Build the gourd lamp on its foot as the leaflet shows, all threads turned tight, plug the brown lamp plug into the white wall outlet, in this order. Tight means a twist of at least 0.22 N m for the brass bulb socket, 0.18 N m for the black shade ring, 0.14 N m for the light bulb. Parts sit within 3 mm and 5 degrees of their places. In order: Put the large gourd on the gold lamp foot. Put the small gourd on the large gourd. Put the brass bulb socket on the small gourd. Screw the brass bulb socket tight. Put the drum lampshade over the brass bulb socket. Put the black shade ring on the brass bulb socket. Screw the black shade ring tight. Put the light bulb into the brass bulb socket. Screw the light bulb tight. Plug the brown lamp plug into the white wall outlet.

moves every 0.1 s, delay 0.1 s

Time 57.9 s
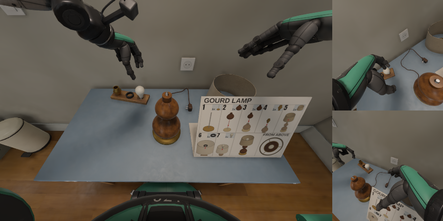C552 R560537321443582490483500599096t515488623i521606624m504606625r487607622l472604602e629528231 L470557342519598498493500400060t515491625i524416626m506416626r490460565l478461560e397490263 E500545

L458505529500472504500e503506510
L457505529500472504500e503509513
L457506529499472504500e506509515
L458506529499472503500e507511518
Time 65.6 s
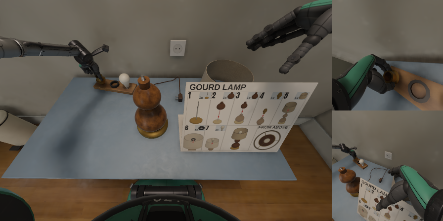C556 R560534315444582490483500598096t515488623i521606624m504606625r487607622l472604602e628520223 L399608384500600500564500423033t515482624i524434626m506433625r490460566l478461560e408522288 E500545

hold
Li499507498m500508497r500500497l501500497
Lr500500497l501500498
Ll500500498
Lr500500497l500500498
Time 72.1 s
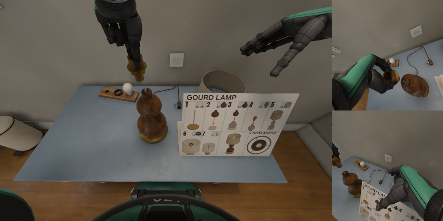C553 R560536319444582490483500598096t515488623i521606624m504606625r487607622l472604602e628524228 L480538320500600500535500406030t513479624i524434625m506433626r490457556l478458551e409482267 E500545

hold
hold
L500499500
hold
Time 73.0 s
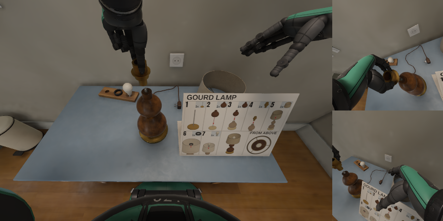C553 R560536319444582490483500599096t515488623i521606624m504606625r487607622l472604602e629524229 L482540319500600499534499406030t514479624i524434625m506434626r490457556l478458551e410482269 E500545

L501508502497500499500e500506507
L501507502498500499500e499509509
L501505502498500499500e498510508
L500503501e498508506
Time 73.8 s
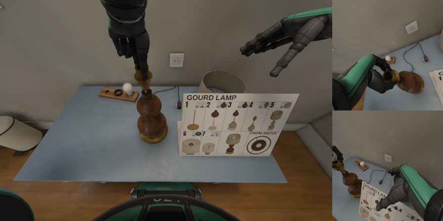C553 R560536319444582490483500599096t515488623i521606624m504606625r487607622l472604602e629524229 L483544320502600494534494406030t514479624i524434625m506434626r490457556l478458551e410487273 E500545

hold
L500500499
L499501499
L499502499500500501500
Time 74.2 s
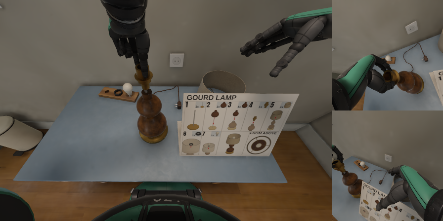C553 R560536319444582490483500599096t515488623i521606624m504606625r487607622l472604602e629524229 L483544320502600494534494406030t516479624i524434625m506434626r490457556l478458551e410487273 E500545

L499504499
L500505499
L500506500
L500505500t500481496
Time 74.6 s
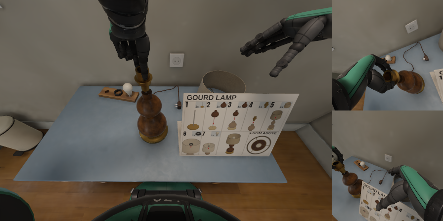C553 R560536319444582490483500599096t515488623i521606624m504606625r487607622l472604602e629524229 L483546320501600494534494406030t516479624i524434625m506434626r490457556l478458551e410487273 E500545

hold
L500501499
hold
hold
L500500500500502500500
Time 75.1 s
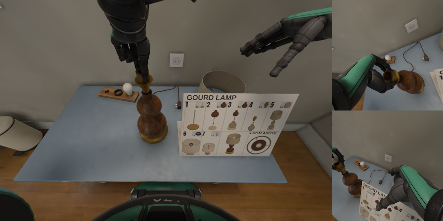C553 R560536319444582490483500599096t515488623i521606624m504606625r487607622l472604602e629524229 L483547320501600494534494406030t515479624i524434625m506434626r490457556l478458551e410487274 E500545

L500500500500507500500
L501501500500523500500
L502501500500540500500e470521492
L502501499500549500500
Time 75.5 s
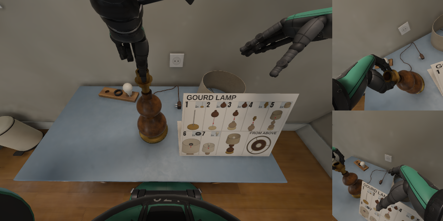C553 R560536319443582490483500599096t515488623i521606624m504606625r487607622l472604602e628524229 L483547320499600494513494401030t515479624i524434625m506434626r490457556l478458551e406489273 E500545

L502501499499551499500
L503501499499551499500e474529494
L503501498500551499500
L502501498500551499500
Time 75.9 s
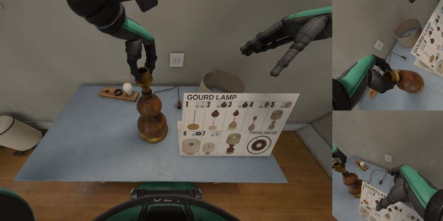C553 R561536319444582490483500599096t515488623i521606624m504606625r487607622l472604602e629524229 L484547319495600495444494417030t514479624i524435625m506434626r490457556l478458551e395499269 E500545

L502501498500551499500e497511503
L502500498500551499500e505501506
L502500497500551499500
L502500497499551499500e516503519
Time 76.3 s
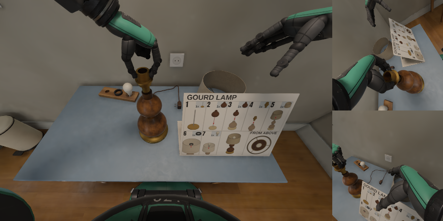C553 R561536319444582490483500599096t515488623i521606624m504606625r487607622l472604602e629524229 L484547319494600500403494475030t515480625i524435625m506434625r490457556l478458551e392504270 E500545

L502500497499551500500
L502500497499551500500m501508497
L501500497499548499500
L502500497499532499500
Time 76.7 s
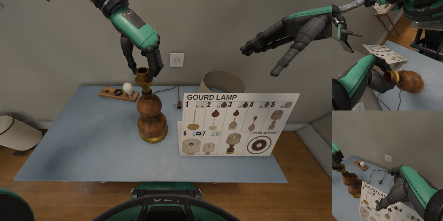C553 R560536319444582490483500599096t515488623i521606624m504606625r487607622l472604602e629524229 L484547318495600504411494545030t515480625i524435625m506435625r490457556l478458551e400506279 E500545

L502500498
Lt499481496m500507498
hold
Lt499486497i499505499m500505498
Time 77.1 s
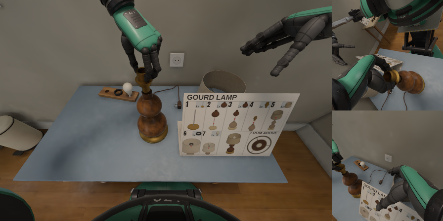C553 R560536319444582490483500599096t515488623i521606624m504606625r487607622l472604602e629524229 L484547318497600505421494561030t516480625i524435625m507435626r490457556l478458551e404507283 E500545

Lt500495499i500502499m500502499
Lt501500500i500499500m500499500
Lt500501500i500498500m500498500
L501500499499499500500t500501500i500497500m500497500
L501500499500497500500t500501500i500497500m500497500
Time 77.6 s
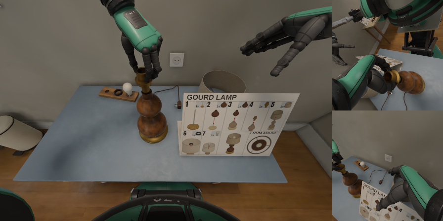C553 R560536319444582490483500599096t515488623i521606624m504606625r487607622l472604602e629524229 L484547318497600505421494561034t516484625i524434625m507434626r490457556l478458551e404507283 E500545

L500500500500492500500t500503500i500493500m500493500r500501501l500501501
L500500500500474500500t499503500i500491501m500491500r500500503l501503503
L499500501499455500500r500501504l500501504
L498499501499445499500t499499500m499496500r500503504l501502504
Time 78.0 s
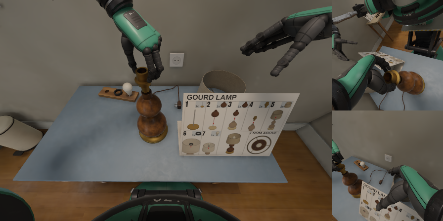C553 R560536319443582490483500598096t515488623i521606624m504606625r487607622l472604602e628524228 L484548318496600504412494547045t516487625i524427625m507427626r490458557l478459552e401506280 E500545

L498499501500443498500t500496500r500503504l501501505
L498500501501444498500r500502504l501501504
L499500500501445498500r500500502e491478472
L500499500501446499500r500500502l500500502
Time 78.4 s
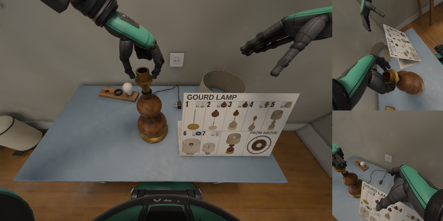C553 R560536319444582490483500598096t515488623i521606624m504606625r487607622l472604602e629524229 L483548318496600499405496470046t515484625i524424626m506423626r490461563l479461558e393500267 E500545

L500499500501447499500
L500500500502447499500r500500502
L500500500502447500500r500499501e530465495
L500499500502445500500r500499501e532480513
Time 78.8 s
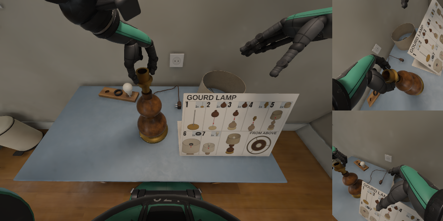C553 R560536319444582490483500598096t515488623i521606624m504606625r487607622l472604602e629524229 L483548318500600498451498413045t515484625i524424626m506423626r490461565l479461559e396487260 E500545

L500500500502444500500e533494529
L500499501502457500500e527501529
L500500501502479501500
L500499500501494501500
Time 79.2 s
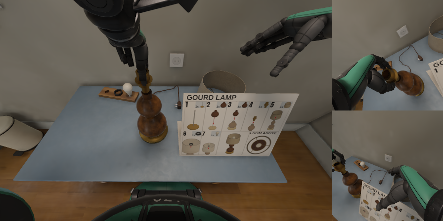C553 R560536319444582490483500599096t515488623i521606624m504606625r487607622l472604602e628524229 L483548318501600500521499402045t515484625i524424626m506423626r490460566l479461560e408482267 E500545

hold
Lt500499500i500502500m500501500
L500500500t500495500i500506500m500505500
Le497506504
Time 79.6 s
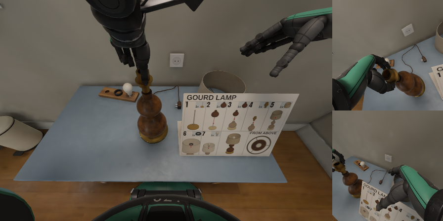C553 R560536319444582490483500599096t515488623i521606624m504606625r487607622l472604602e629524229 L483548318501600501526500403045t515484625i524424626m506423626r490460566l479461560e410482269 E500545

R500500500 L500500500500501500500t500495500i500505500m500506500
Lt500499499i500502499m500501499e496509506
L500500499500502500500t500495499i499503499m500503499r500500499l500500499
L500500499499503500500t500490498i499506499m500505498r500500497l501500498
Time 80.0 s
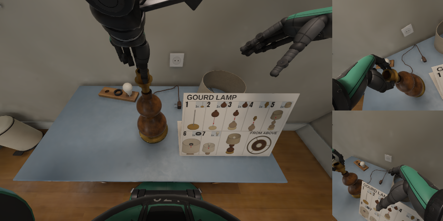C553 R560536319444582490483500599096t515488623i521606624m504606625r487607622l472604602e629524228 L483548318501600501525501403035t516478625i524429626m506427626r490460566l479461560e408484270 E500545

L500500499499515500500t501484496i499509498m500508497l501500497
L500500499500533500500r500500497
L499500498500546500500t501486497i499510498m500509498r500500497l501500497e460531488
L499499498500550499500r500500497
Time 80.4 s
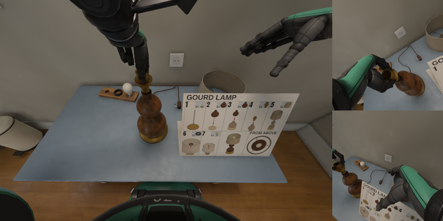C553 R560536319443582490483500599096t515488623i521606624m504606625r487607622l472604602e628524228 L483548318500600500502500400030t516475624i524431625m506428625r490460563l479461557e402489268 E500545

L499500499499551499500r500500497l500499498
L499500499500551499500r500500497l500500498
L499500498500551499500t500489497i499508498m500507498l500500498
L499500499499551500500t500491498i499506499m500505499r500499498l500499498
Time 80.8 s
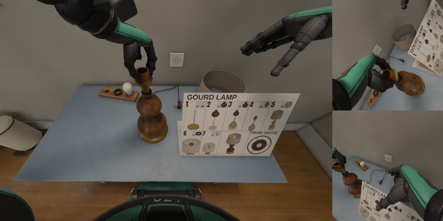C553 R560536319444582490483500599096t515488623i521606624m504606625r487607622l472604602e629524228 L483548318500600500435500424030t516475624i524431625m506429625r490460559l479461554e390501264 E500545

L499500499499551500500t500493499i499505499e505509513
L499500500499551499500t501494499i500504499m500504499e512502517
L499500500500551499500t501495499r499499499l500499499
L499500500500551499500t500495499m500503499r499498499
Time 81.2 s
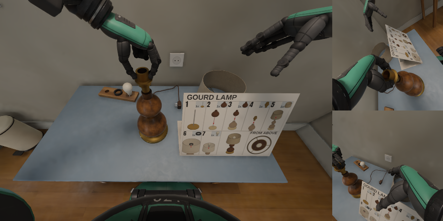C553 R560536319444582490483500599096t515488623i521606624m504606625r487607622l472604602e629524228 L483548318500600499401499486031t515476624i524431625m506429625r490459557l479460552e391506269 E500545

L499500500500551500500t500496499i499503499r500498500l500499500
L500500501500551500500t500495499r500499501l500500501
L500499501500538500500t500494498
L500499500499518500500t500491498i500505499m500504499r500500499
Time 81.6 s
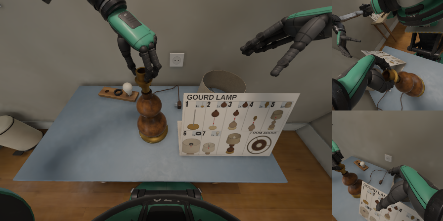C553 R560536319444582490483500599096t515488623i521606624m504606625r487607622l472604602e629524228 L482548318500600500417500555031t516476624i523431625m506429625r490457557l478459552e402508281 E500545

Lt499488498i500506499m500505499l500500499
Lt499485497i499508499m500506499
L500499500501500500500i499507499
Lt500493498i500503499m500503499
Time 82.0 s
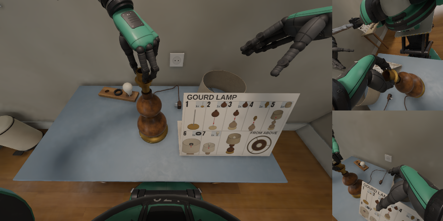C553 R560536319444582490483500599096t515488623i521606624m504606625r487607622l472604602e629524228 L482548318500600499427501568030t516476624i524432625m506430625r490458557l478459551e406509284 E500545

Lt500501500i500500499m500500499l500500501
L501500500500498500500t500502500i500499500m500499500
L500500500500495500500t500502500i500498500m500498500
L500499500500482501500t500502500i500497500m500497500
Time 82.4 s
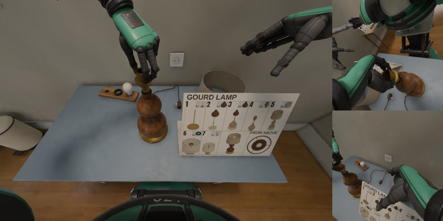C553 R560536319444582490483500599096t515488623i521606624m504606625r487607622l472604602e629524229 L482548318500600499426500567033t517478624i524431625m506429625r490458556l478459552e405509284 E500545

L501500500500463501500t500503500i500496500m500496500
L501500500501451500500t499505500i500494500m500496500r500502503l501501502
L500499499501447500500t499504500r500502506l501501503
L500499499501446500500r500500505l501503504
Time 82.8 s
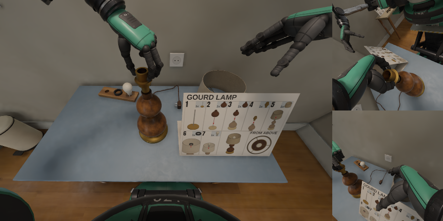C553 R560536319443582490483500598096t515488623i521606624m504606625r487607622l472604602e628524228 L483548319499600500404499529040t516481624i524426625m506425625r490458557l478459553e397506276 E500545

L500499500501445499500r500500503l501502503e483484469
L501499500501447499500r500500502l501501503
L501499500501449500500r500500502
L501500500501450500500r500500502
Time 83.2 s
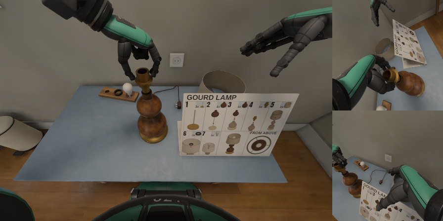C553 R560536319444582490483500598096t515488623i521606624m504606625r487607622l472604602e629524229 L483548319500600499411499454045t516483624i524423625m506423625r490459563l479462557e390500264 E500545

L500500500501450500500r500500502l500500501
L500500500501448501500l500500501e531460493
L500499500501447502500r500501501e533474510
L500499500501449501500r500501501l500499501e530491524
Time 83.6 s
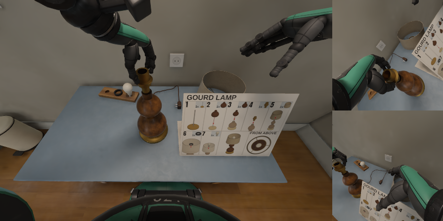C553 R560536319444582490483500598096t515488623i521606624m504606625r487607622l472604602e629524229 L483548319501600499463499407045t516483624i524423625m506423625r490459565l479462559e398484259 E500545

L500499501501457501500e526501529
L500500501500464501500e523507529
L500500500500469501500e517520535
L500500500500480501500e509522529
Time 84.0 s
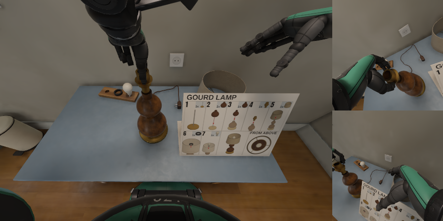C553 R560536319444582490483500599096t515488623i521606624m504606625r487607622l472604602e629524229 L483547319501600499526499403045t516483624i524423625m506423625r490460566l479461560e409483269 E500545

hold
hold
L500500499500500500500
hold
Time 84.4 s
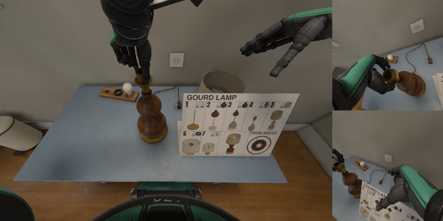C553 R560536319444582490483500599096t515488623i521606624m504606625r487607622l472604602e629524228 L483548319500600499542499409045t516483624i524423625m506423625r490460566l479461560e411489276 E500545

Lt499498500i500502500m500502500
Lt499495500i500505500m500505500
hold
L500500500500501500500t500496500i500505500m500505500
Lt500499500i500501500m501500500
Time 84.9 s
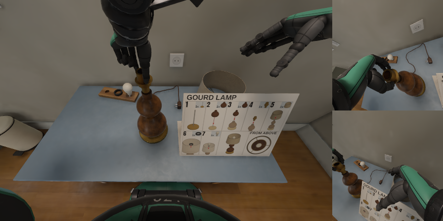C553 R560536319444582490483500599096t515488623i521606624m504606625r487607622l472604602e629524229 L483548319500600499542499409037t515480624i524427625m506427625r490460566l479461560e411489276 E500545

L500500500500502500500t501496499i499502499m500502499r500500499l500500499
L500499499500505500500t501491498i499504499m500504498r500500497l500500497
L500499499500522500500l501500497
L500499500500540500500t500491499m500505499r500500497e464522488
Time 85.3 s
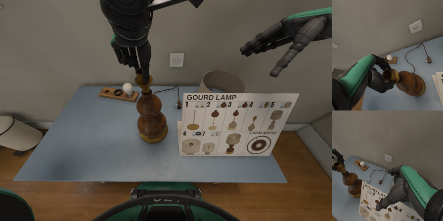C553 R560536319444582490483500599096t515488623i521606624m504606625r487607622l472604602e629524229 L483548319500600499539499408032t515477624i523430625m506429625r490460565l479461558e410489276 E500545

L500499500500551500500i500504500r500500497l501499498
L499500500500554500500t500490498i500505499m500506499r500500497l500500498
L500500500499554499500t500488497r500500497l500500498e466532485
L500500500499553499500t499487497i499505499m500506498r500500497l500500498e476525488
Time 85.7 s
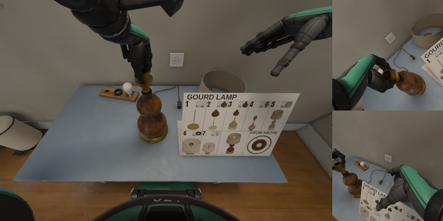C553 R560535319444582490483500599096t515488623i521606624m504606625r487607622l472604602e629524229 L483547319499600499474499403031t516476624i524431625m506430625r490460561l479460555e395499270 E500545

L500500500499552499500t499486497i499507499m500508498l500499498
L500500500500553499500t499487497i499506499r500499498l500499498
L500500500500553499500l500499498e502513510
L500500501499553499500t499489498i500504499m500506499r499499499e512498514
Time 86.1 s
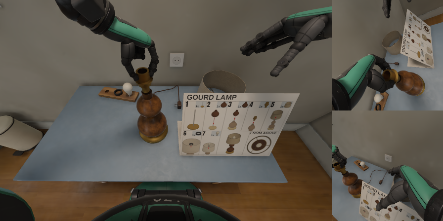C553 R560536319444582490483500599096t515488623i521606624m504606625r487607622l472604602e629524229 L483548319498600500415499447030t516476624i523431625m506430625r491460558l479460553e389508268 E500545

L501500501499553499500t498491498m500505499r499499499l500499499e520493520
L501499501499554500500t498492498i500503499m500504499
L501500500499554500500t498493499i500502500r500498499e532499530
L501500500499554500500t497493499m500503499
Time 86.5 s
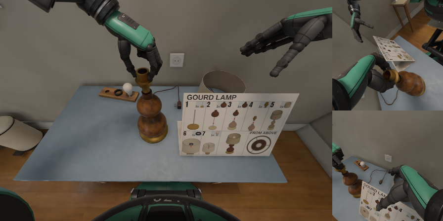C553 R560536319444582490483500599096t515488623i521606624m504606625r487607622l472604602e629524229 L483548319499600501402499520031t516477624i524431625m506431625r490459557l478458551e396508276 E500545

L501499500499539500500r500499500
L501499500499519500500t497494499r500500501l500500501
Lt497495499i499501500m500502500l501501501
Lt497496499r500501502l501501502
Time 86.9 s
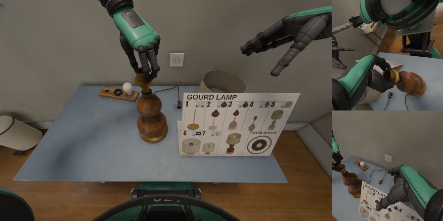C553 R560536319444582490483500599096t515488623i521606624m504606625r487607622l472604602e629524228 L483548319500600501427499568031t516477625i524431625m506430625r490458557l478458551e406507284 E500545

Lt498497499i500500499m500501499
L502500500t499499500i500501500m500501500
L502500500499499501500t501500500i501500500m500500499r500499499l500499499
L501500500499497501500t500501500i500499500m500499500
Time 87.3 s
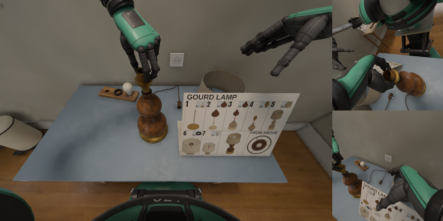C553 R560536319444582490483500599096t515488623i521606624m504606625r487607622l472604602e629524229 L483548319500600501427500568033t516478625i524430625m506430625r490459559l479459553e406507284 E500545

L500500500500494500500t500501500i500498500m500498500
L500500499500480500500t499502500i500497500m500497500
L500499499500462501500t500503500i500496500m500495500
L499499499500450501500t499504500i500494500m500494500r500502503l500501501
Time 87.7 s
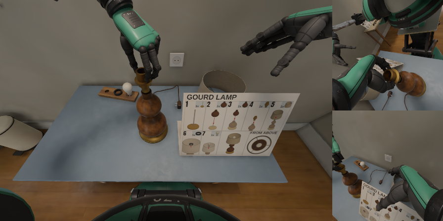C553 R560536319443582490483500598096t515488623i521606624m504606625r487607622l472604602e628524228 L483548319500600501419499558037t516480625i524429625m506428625r490458558l478458552e403507282 E500545

L499499500500446500500m500496500r500502504l501502505
L500500500500446499500r500501503l500501504
L500500500501446499500r500500502l500500503
L500500499501447500500r500500502l500500502
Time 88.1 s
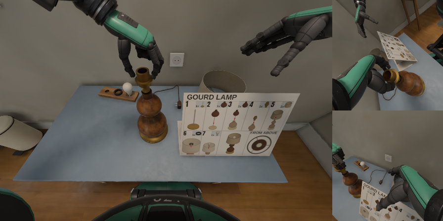C553 R560536319444582490483500598096t515488623i521606624m504606625r487607622l472604602e629524229 L483548319499600499401499488046t515484625i524423625m506423625r490459561l479460556e393502269 E500545

L500499499501449500500e503469476
L500499499501451500500t500499500r500500502l500500502
L500499500501451500500r500500502l500500501
L500500500500450500500r500500502e527469497
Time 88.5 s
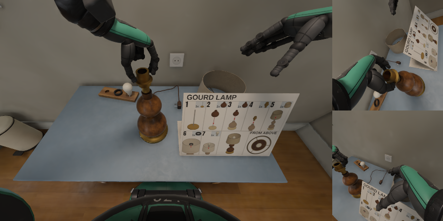C553 R560536319444582490483500598096t515488623i521606624m504606625r487607622l472604602e629524229 L483548319500600499434499425046t515484625i524423625m506423625r490459563l478460558e394490259 E500545

L500500500501448500500r500500502l500501501e527484514
L500500500501449501500e527496527
L500499501501456501500e526501530
L501500500501463501500l501500500e524507530
